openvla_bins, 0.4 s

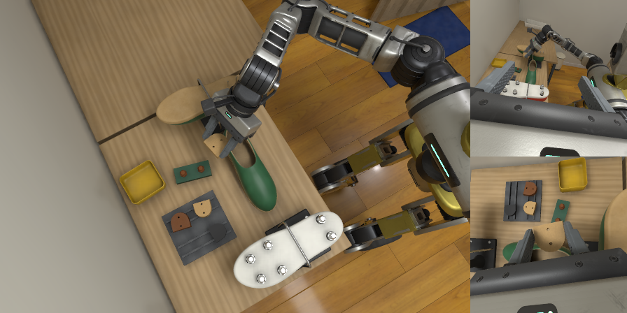R -44 -30 789, -43 60 68, -66 -72 22, 51. L 254 259 425, -38 -79 47, 92 -39 8, 110. Base. Camera 931, -2 -28 -96

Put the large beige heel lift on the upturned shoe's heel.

152 57 140 128 135 155 94 128 128 128 128 128 128 255 128 128 128
